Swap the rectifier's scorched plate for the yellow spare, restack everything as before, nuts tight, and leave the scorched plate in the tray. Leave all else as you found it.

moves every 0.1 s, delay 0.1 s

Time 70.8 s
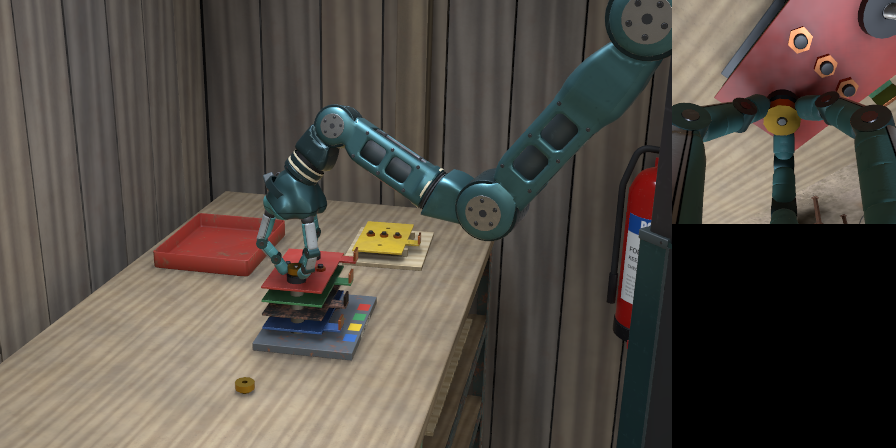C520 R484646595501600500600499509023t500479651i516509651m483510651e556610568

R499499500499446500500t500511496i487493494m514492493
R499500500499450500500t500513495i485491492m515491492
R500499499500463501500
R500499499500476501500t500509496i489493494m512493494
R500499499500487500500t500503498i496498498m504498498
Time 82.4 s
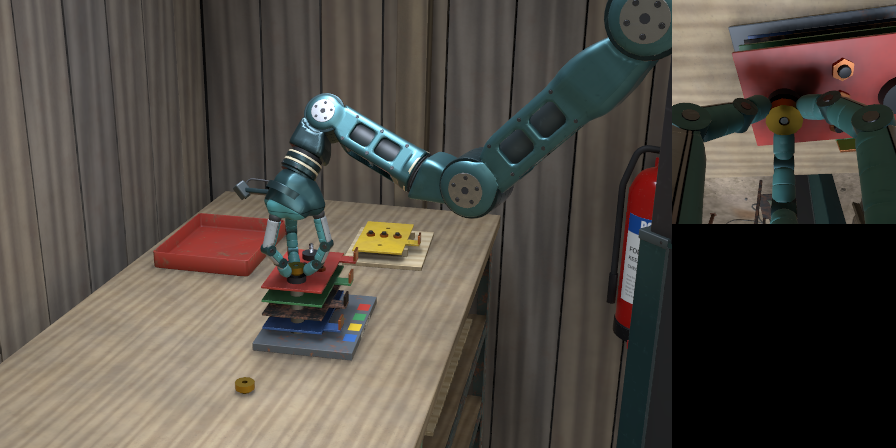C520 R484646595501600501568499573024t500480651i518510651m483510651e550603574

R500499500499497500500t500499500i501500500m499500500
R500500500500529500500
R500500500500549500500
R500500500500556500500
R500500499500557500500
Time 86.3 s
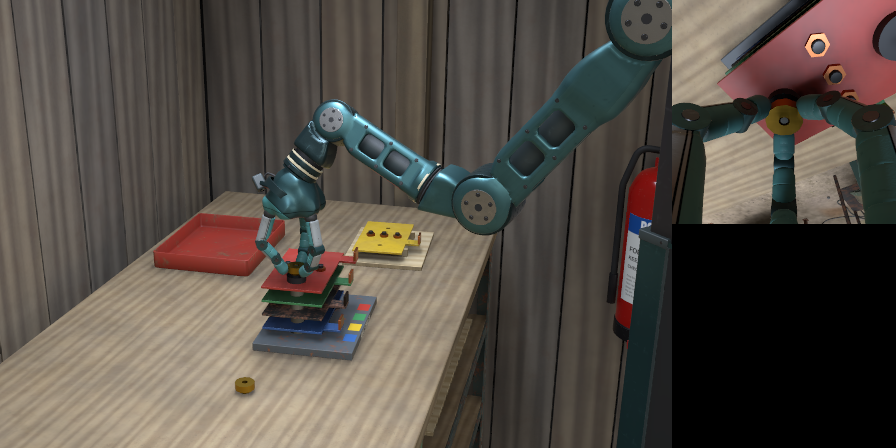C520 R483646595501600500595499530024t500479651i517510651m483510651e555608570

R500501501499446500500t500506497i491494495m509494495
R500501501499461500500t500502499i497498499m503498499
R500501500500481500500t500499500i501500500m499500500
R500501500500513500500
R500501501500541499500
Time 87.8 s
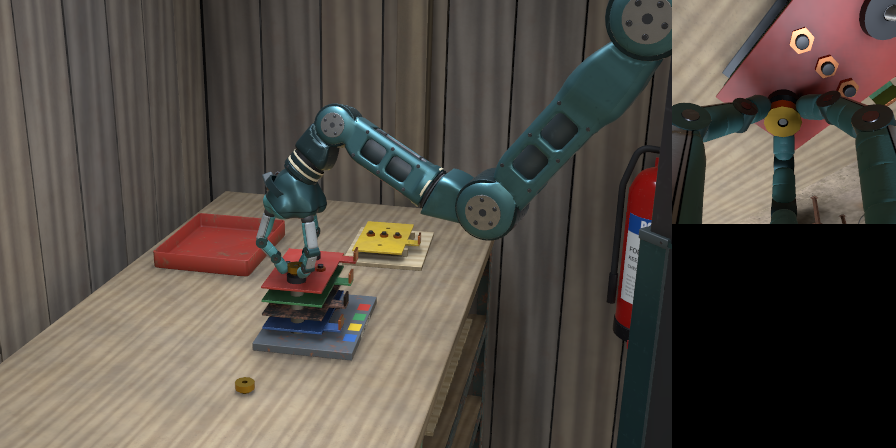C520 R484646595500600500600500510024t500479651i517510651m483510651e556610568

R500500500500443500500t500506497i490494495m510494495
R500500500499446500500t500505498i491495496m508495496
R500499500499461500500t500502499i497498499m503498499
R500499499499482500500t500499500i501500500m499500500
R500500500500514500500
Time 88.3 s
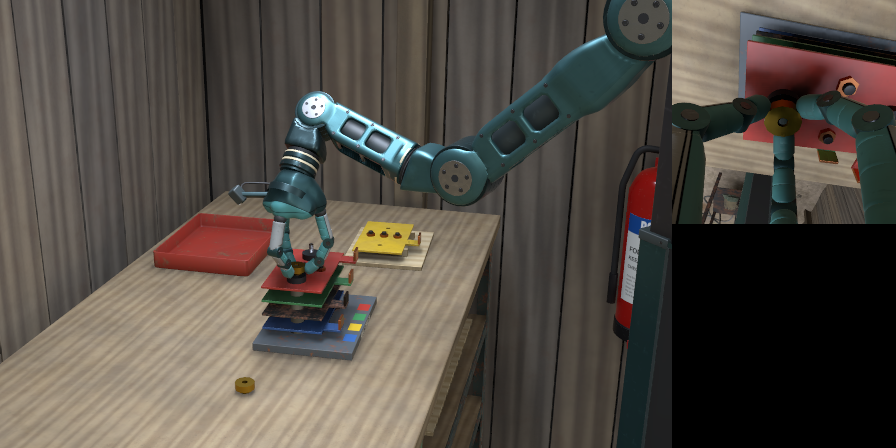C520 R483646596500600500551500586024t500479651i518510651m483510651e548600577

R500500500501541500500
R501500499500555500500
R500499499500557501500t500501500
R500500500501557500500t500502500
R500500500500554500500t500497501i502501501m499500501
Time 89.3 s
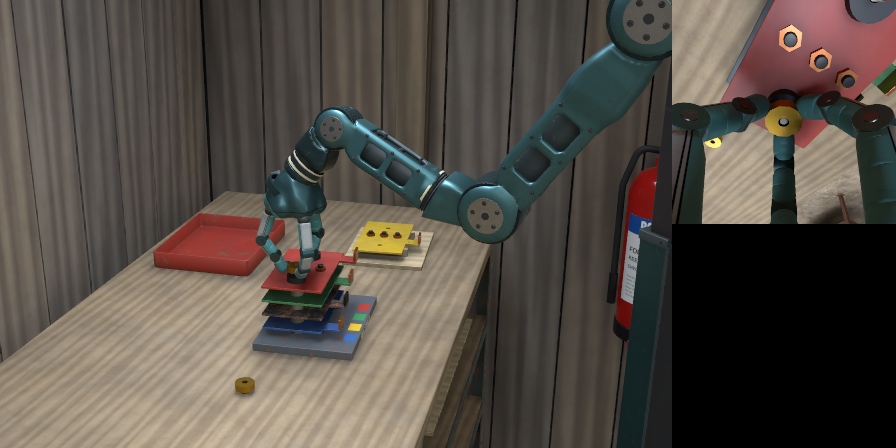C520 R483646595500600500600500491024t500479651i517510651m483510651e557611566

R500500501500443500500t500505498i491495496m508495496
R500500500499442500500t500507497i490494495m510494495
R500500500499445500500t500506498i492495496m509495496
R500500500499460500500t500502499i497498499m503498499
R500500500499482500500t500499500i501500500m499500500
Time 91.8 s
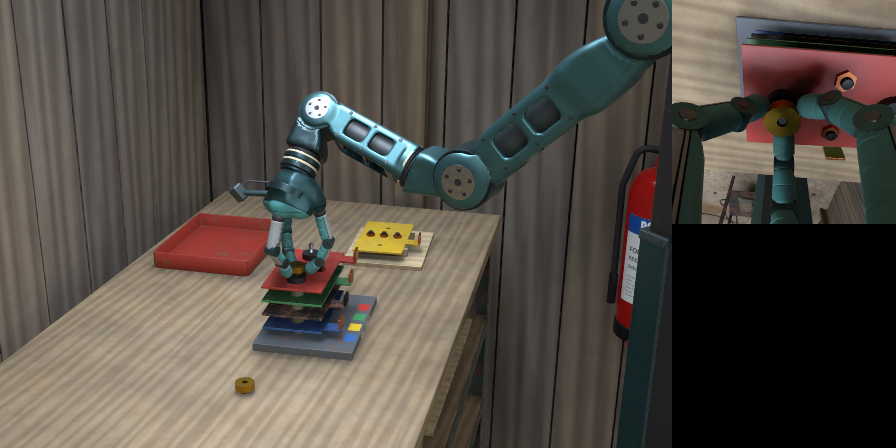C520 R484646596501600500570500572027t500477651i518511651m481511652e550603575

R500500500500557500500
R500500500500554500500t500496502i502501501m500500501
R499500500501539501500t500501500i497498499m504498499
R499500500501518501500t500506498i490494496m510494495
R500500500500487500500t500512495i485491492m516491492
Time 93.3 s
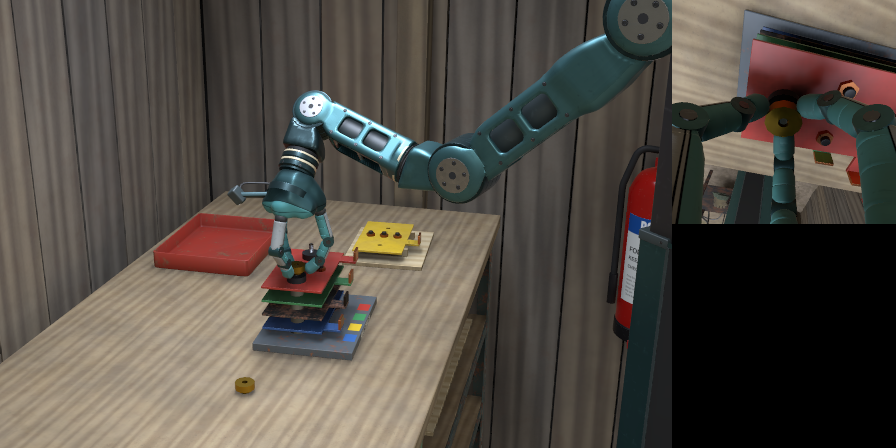C520 R483646596500600500556500583027t500477651i518510651m481511652e548601576

R500500499500557500500
R500500499500557500500
R500500500500554500500t500497502i500500502m498501501
R499500500501539501500t500500501i499499500m502499499
R499500499501522501500t500506498i492495496m509495496
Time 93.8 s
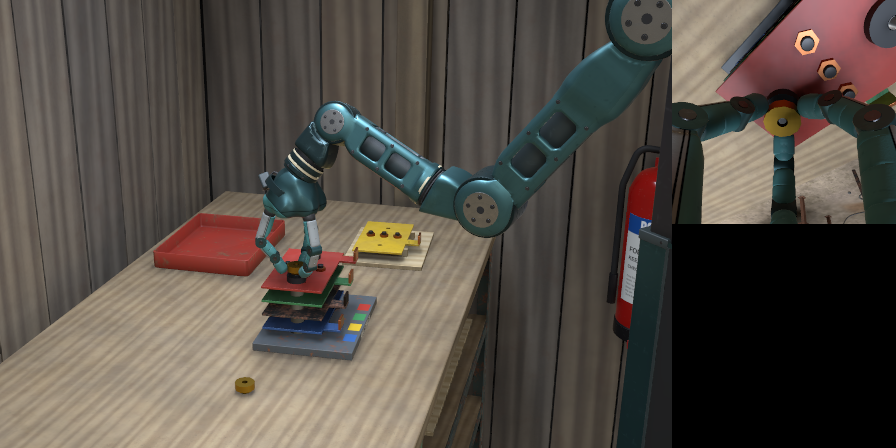C520 R484646596501600499600499498028t500477651i519511652m481511652e556610567

R500500499500509500500t500512495i486492492m515491492
Ri486492493m515491493
hold
hold
R499499500500477500500
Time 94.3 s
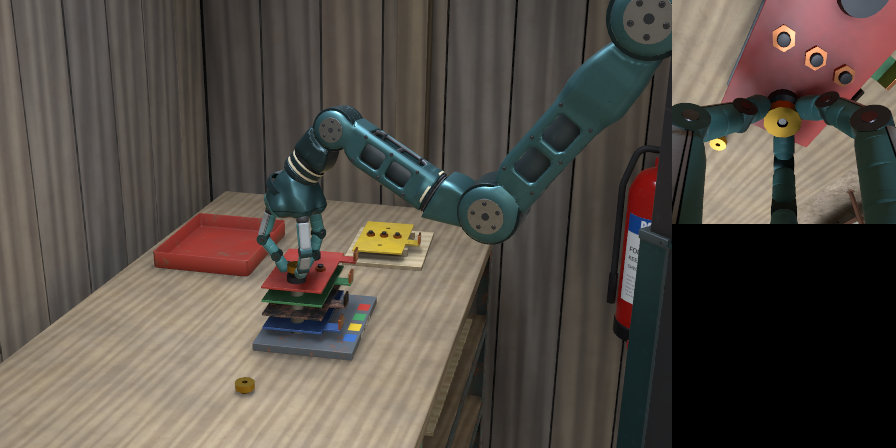C520 R484646595500600500598500478023t500479651i516509651m483510651e557611565

R499499500500454500500
R499500500500444500500
R499500500500443500500
R500499500499443500500
R500499500499446500500t500506497i491495495m510494495
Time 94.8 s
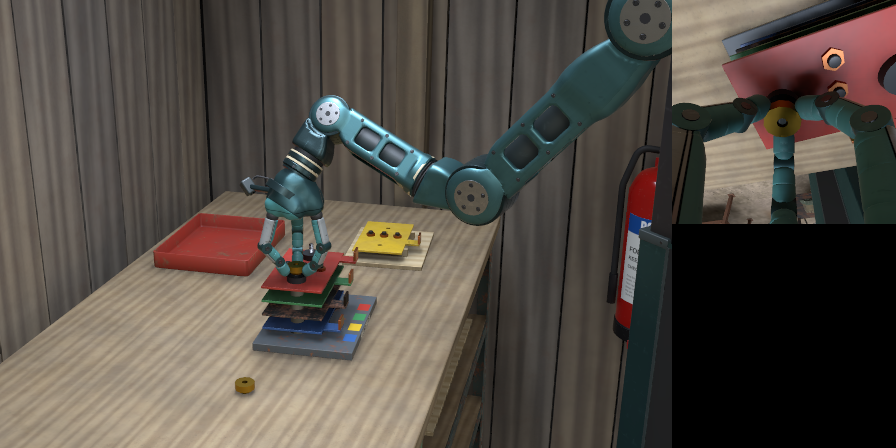C520 R484646596501600501582499558023t500479651i516509651m483510651e553607572

R499499499499461500500t500502499i497498498m503498498
R500499499499482501500t500499500i501500500m499500500
R500499499500514500500t500499500
R500500500501541500500
R500500499501554500500
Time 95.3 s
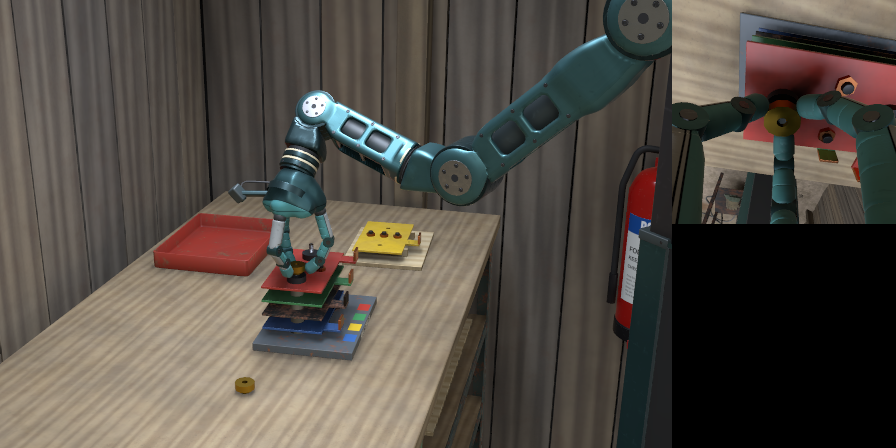C520 R483646596500600500556500583027t500477651i518510651m481511652e548601576

R500500499500557500500
R500500499500557500500
R500500500500554500500t500499502i502501501m498501501
R500500500501539501500t500502502
R500500500501518501500t500499500i499499500m502499500
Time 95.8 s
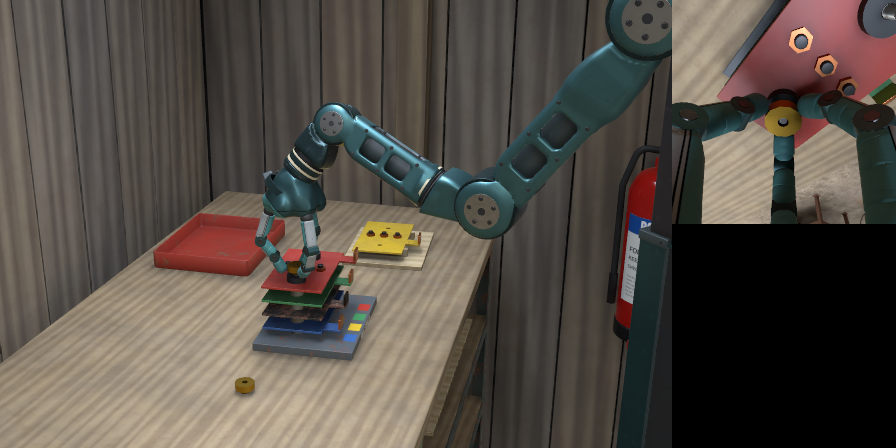C520 R483645596501600499600499499028t500477651i519511651m481511652e556610567

R500501499500486500500t500506497i490494496m510494496
R500501500500459499500t500511495i484491493m516491493
R500500501500446500500t500512495i483490492m516491492
R500500501500443500500t500510496i486492493m513493494
R500500501500443500500t500511495i485491492m514492492
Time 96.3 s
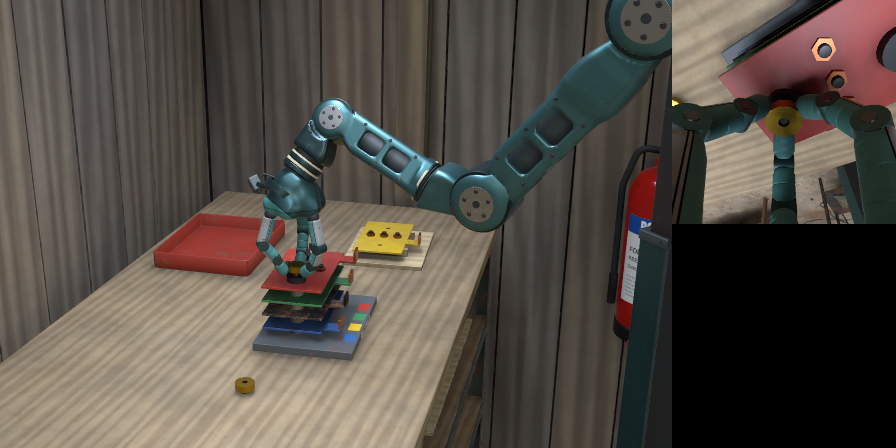C520 R484646595501600500592499540023t500479651i517510652m483510651e555608570

R500500501499446500500t500508497i488493495m511494495
R500499500499460500500t500503499i496498498m504498498
R500499500499481500500t500499500i501500500m499500500
R500500500500513500500t500499500
R500500501500541500500t500498500i501501500m499501500
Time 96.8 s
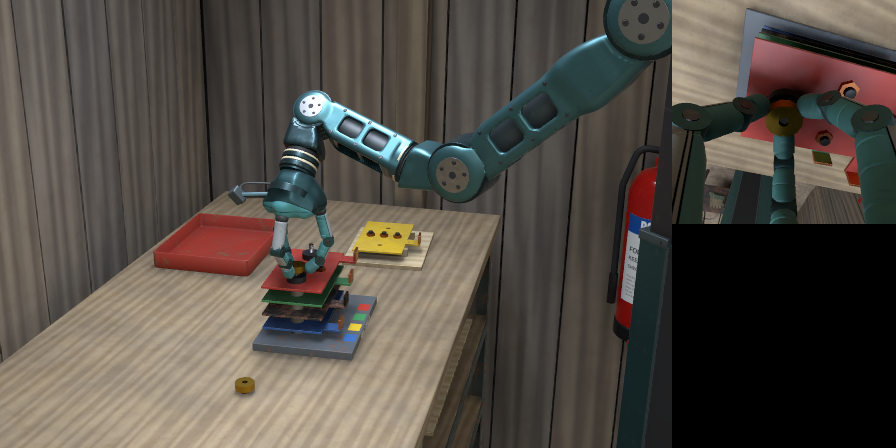C520 R483646595500600500548500588026t500478652i518510652m482510652e547600577

R501500500500554500500
R500500499500557500500
R500500499500557500500
R499500499500554500500t500499501i499499501m499500501
R499500499500539501500t500503499i495497498m505497498
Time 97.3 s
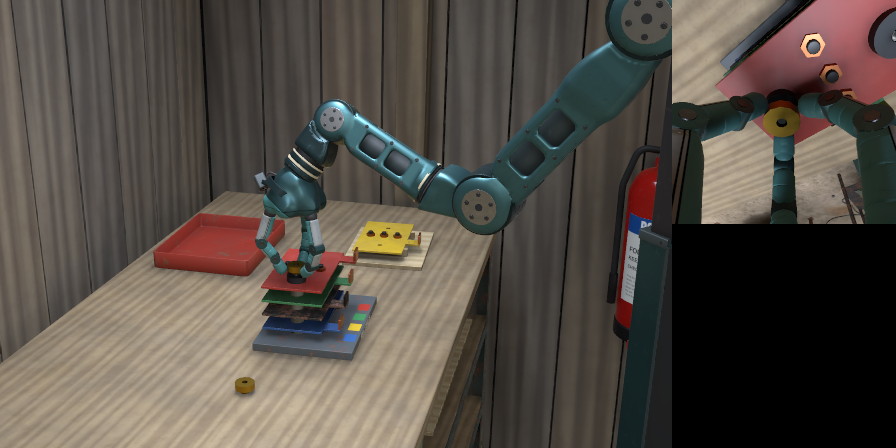C520 R484646596501600500600499507029t500476652i519511652m481511652e555609569

R500500499500518501500t500508497i489494495m511494495
R501500499500486500500t500513495i484491491m517490491
R500500500500459499500t500510496m515491492
R499500500500446500500
R499499500500443500500
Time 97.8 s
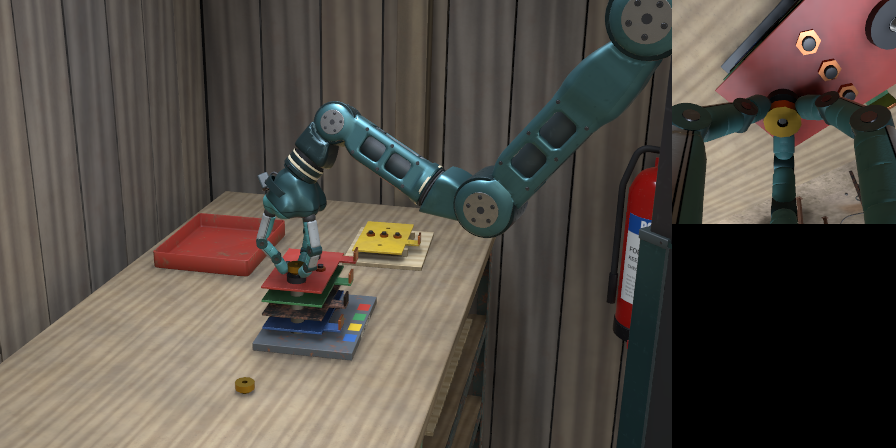C520 R484646596501600500598499519023t500479651i517510651m483510651e556610568

R500499500500442500500
R500499500499445500500t500507497i490494495m510494495
R500499499499461501500t500502499i496498498m504498498
R500499499499482501500t500499500i501500500m499500500
R500499500500514500500
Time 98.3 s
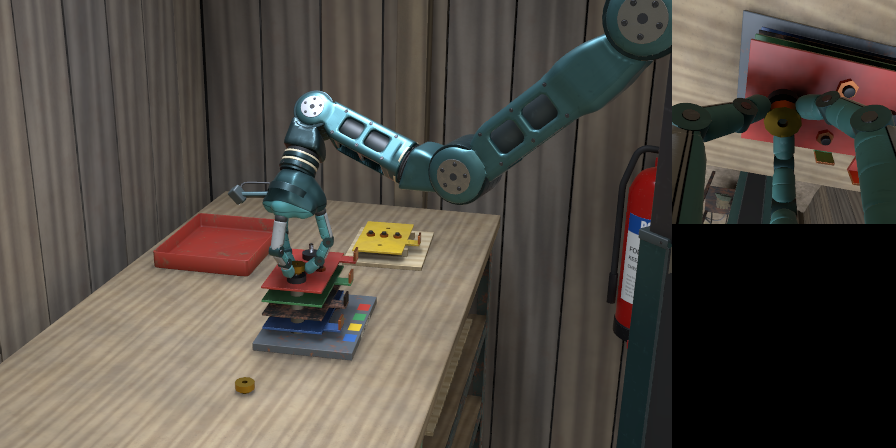C520 R483646596500600500549500587025t500479651i517510651m482510651e548600577

R500500500501541499500t500499500
R500500499500555499500
R500500499500557500500
R500500500500557500500
R500500499501554501500t500500501i502501501m498501501
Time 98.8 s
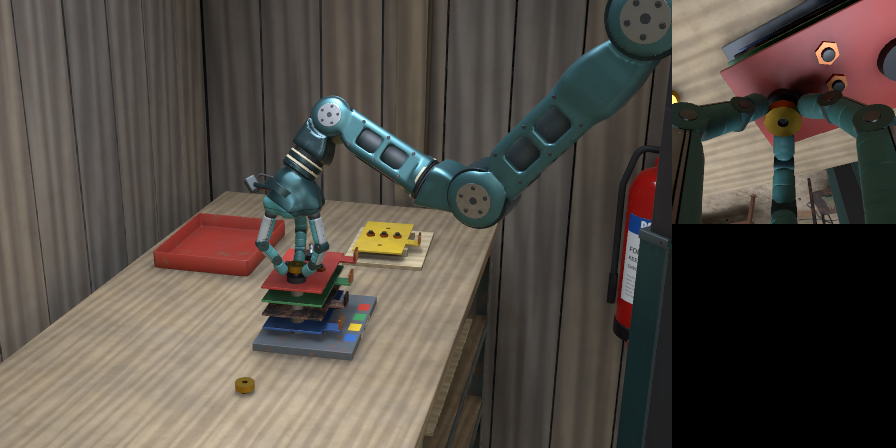C520 R484646596501600499596499528027t500477651i519511652m481511652e554607571

R499500499501539501500
R500500499501518500500t500502499i496498498m505497498
R500500500500486499500t500508497i488493495m513493495
R500501500500459500500t500510496i486492493m514492493
R500500501500446500500t500507497i489494495m509495496
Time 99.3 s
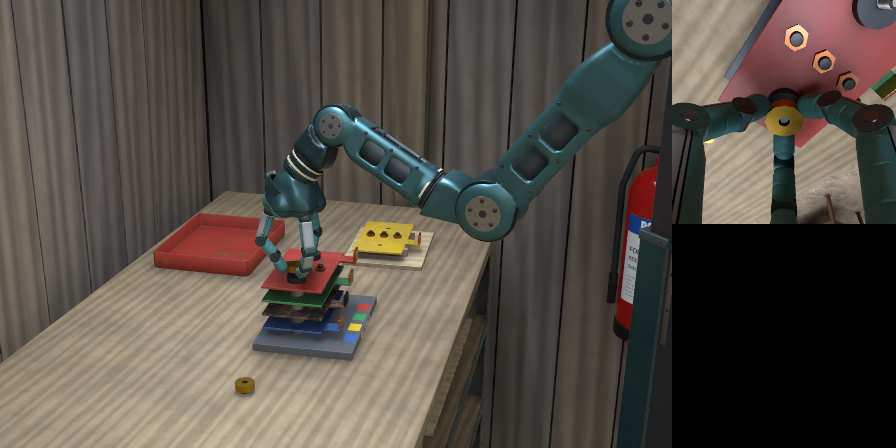C520 R483646595501600500600499500024t500479651i518510651m483510651e556610566

R500500501500443500500t500507497i488493495m510494495
R500500501499442500500t500509496i487492493m512493494
R500500501499445501500t500507497i489494495m510494495
R500500500499460501500t500502499i496498498m503498498
R500499500499481500500t500499500i501500500m499500500
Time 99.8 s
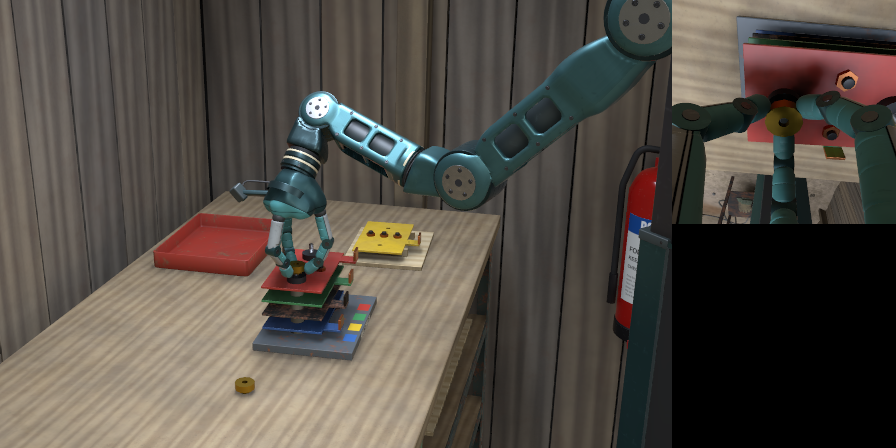C520 R484646595500600500556500583024t500479651i517510651m483510651e549602575

R500500500500513499500t500499500i501501500m499501500
R500500500500540499500t500499500
R500500500500554500500
R500499499500557501500
R500500499500557501500
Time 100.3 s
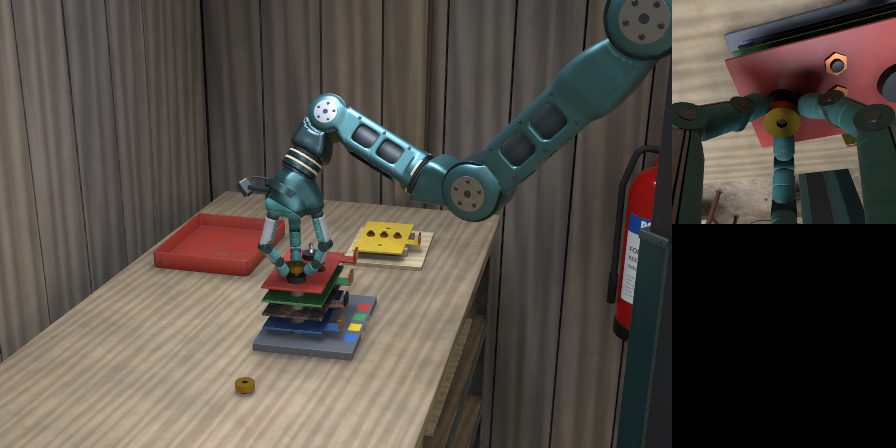C520 R484646596501600500588499547028t500477651i519511651m481511652e552605573

R500500499500554500500t500498501i500500501m498501501
R499500499500538500500t500501500i498499499m502499499
R499500499500518500500t500506498i492495496m508495496
R501501500500486500500t500511496i485492493m515491493
R500500500500459500500t500510496i485491493m515491493
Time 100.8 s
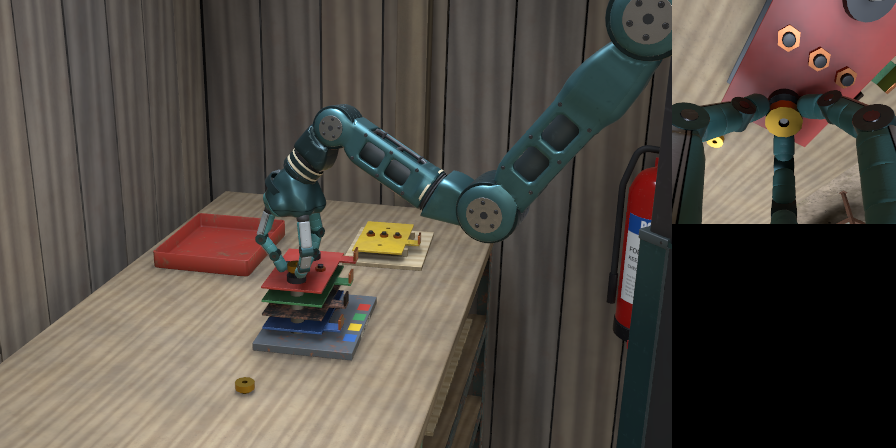C520 R483646595500600499599500484025t500479651i518510651m482510651e556611566

R500500500500446500500i486492493m513492494
R500500500500443500500
R499500500500443500500
R499500500499446500500t500507497i490494495m510494495
R500499500499461500500t500502499i496498498m503498498
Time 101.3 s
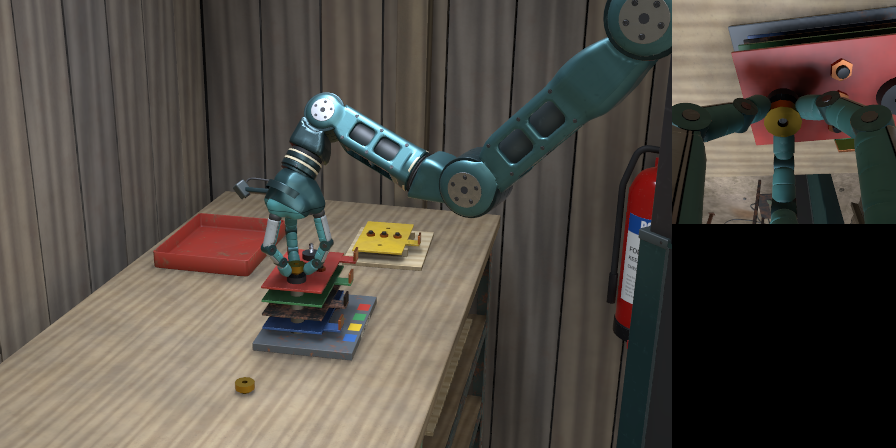C520 R484646596501600500568499573023t500479651i517510651m483510651e551604574

R500499500500481501500t500499500i501500500m499500500
R500500500500514500500t500499500
R500500500500541500500
R501500499500555500500
R500500499500557500500
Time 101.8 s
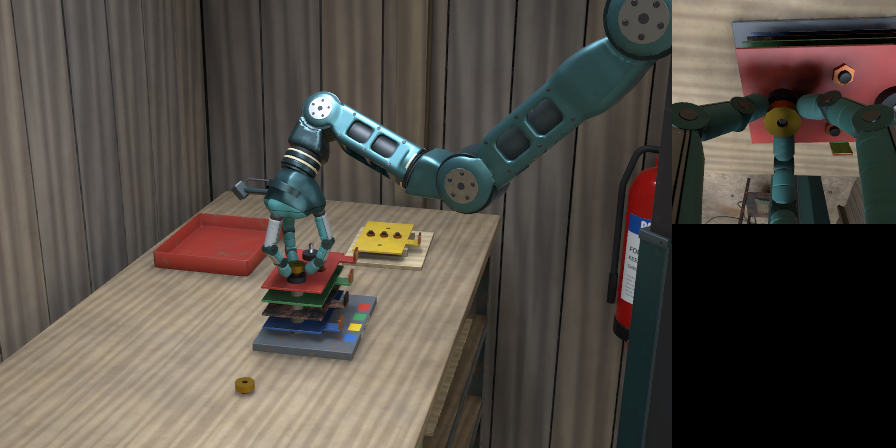C520 R484645596500600500577500564027t500477651i518510651m481511651e550603575

R500500500500557500500
R500500500501554500500t500497501i502501501m500500501
R499499499501539500500t500501500i496498499m503498499
R499500499501522500500t500507498i490494496m510494496
R500501500500509500500t500512495i485491492m515491492
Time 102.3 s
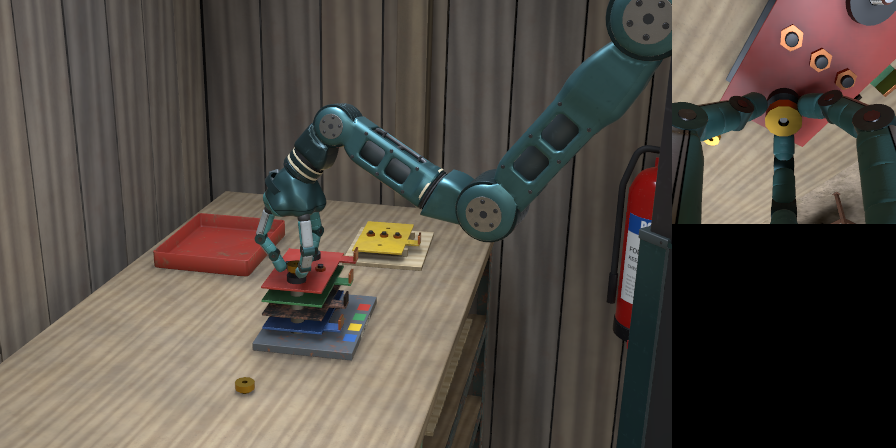C520 R483645595500600500599500483027t500477651i518511652m482511652e556611566

Rt500508497i488493494m511493494
R500500500t500505498i492495496m509495496
hold
R500500500500496500500
R500500500500477500500
R500500500500457500500
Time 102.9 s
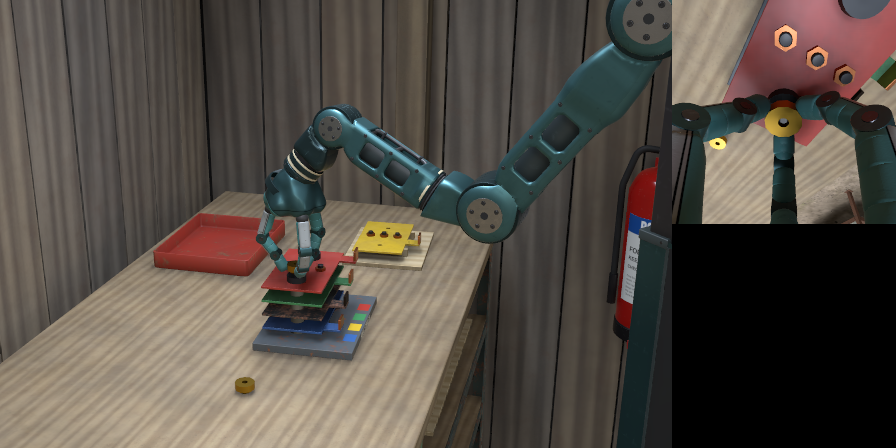C520 R483645595500600499598500480024t500479651i517510651m483510651e556611565

R500500500500446500500
R500500500500443500500t500506497i490494495m510494495
R500500500500443500500t500508497i488494494m512493494
R500500500499446500500t500506497i490495495m510495495
R500500500499461501500t500502500i497498499m503498499
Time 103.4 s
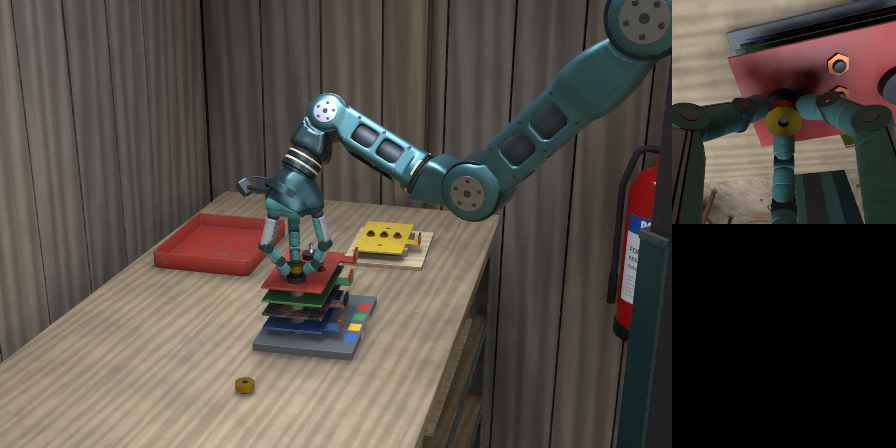C520 R483645595501600500575499566024t500479651i517510651m483510651e551604574

R500500500499482501500t500499500i501500500m499500500
R500500500500514500500t500499500
R500500500501541499500
R501500500500555500500
R500500499500557500500
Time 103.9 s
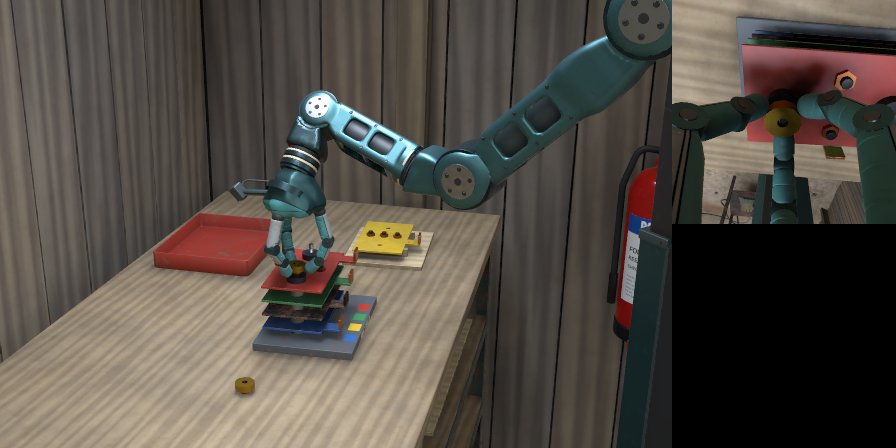C520 R483645596501600500570499571027t500477651i519511651m481511651e550603575

R500500499500556500500
R499500500501554500500t500497501i502501501m498501501
R499500499501539501500t500502500i496498499m504498499
R499499499501518501500t500507498i490494496m510494496
R501500500500486500500t500512495i485491492m516491492
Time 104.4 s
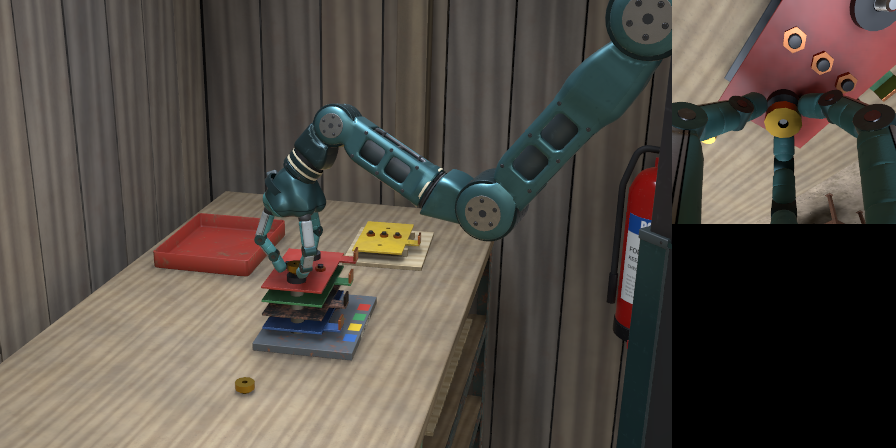C520 R483645596500600500599500486029t500476652i519511652m480511652e556611566

R500500500500459499500t500509496
R500500500500446500500
R499500500499443500500
R499500500499443500500
R500499500499446500500t500506497i490494495m510494495
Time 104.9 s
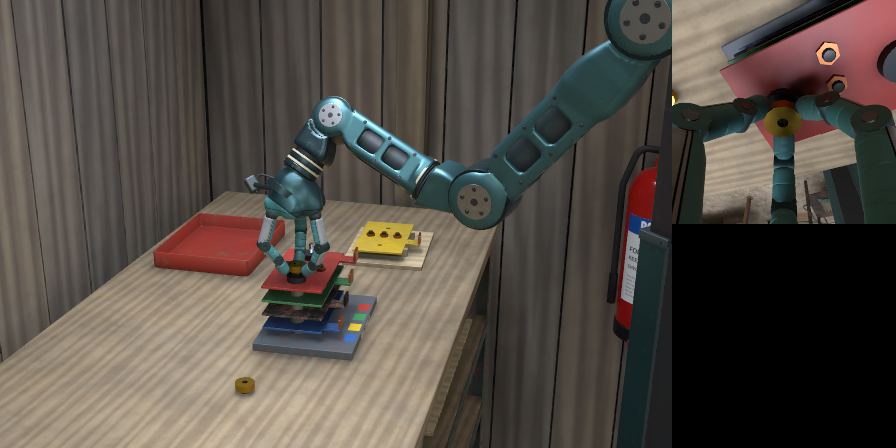C520 R484646596500600500592499539023t500479651i517510651m483510651e553607572

R500499499500460501500t500502499i497498498m503498498
R500499499500481501500t500499500i501500500m499500500
R500499500500514500500
R500500500500542499500
R501500499500555500500
